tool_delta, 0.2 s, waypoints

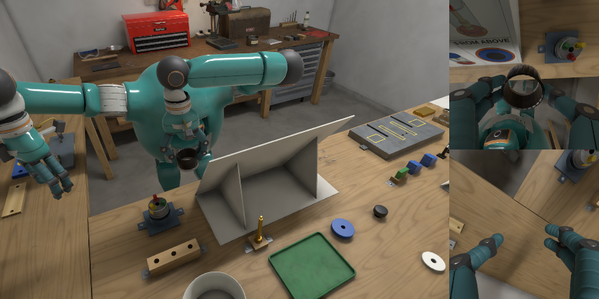R -397 401 387, 0 100 0, 88 0 -47, 59, tips 0 -39 146, 12 38 147, -12 37 147. L -110 434 523, 1 100 1, -94 1 -34, 49, tips 0 33 145, 12 -33 146, -12 -34 146. Base. Camera 603, -1 62 78, 100 1 0

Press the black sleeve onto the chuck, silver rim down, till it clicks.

R500500500499501500499t500500500i500500500m500500500 L557577511498500500486t500462484i500532489m500532490 B500500500
